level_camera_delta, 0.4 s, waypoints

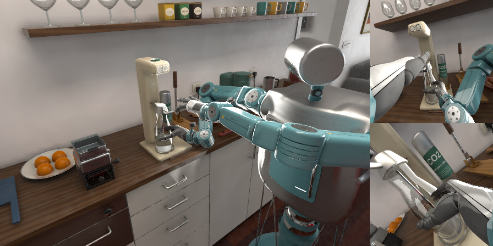R -134 526 996, -98 10 -19, -19 0 98, 74, tips 15 2 126, 21 95 127, 4 87 126. L 33 390 893, 1 73 68, 81 40 -43, 17, tips 55 -104 74, 27 -143 97, -11 -127 121. Camera 630, -2 43 90, 100 4 0

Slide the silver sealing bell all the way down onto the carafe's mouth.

R500500500500500500485t500527500i500485502m500485498 L542464447485500512511t501500500i500500500m514477484
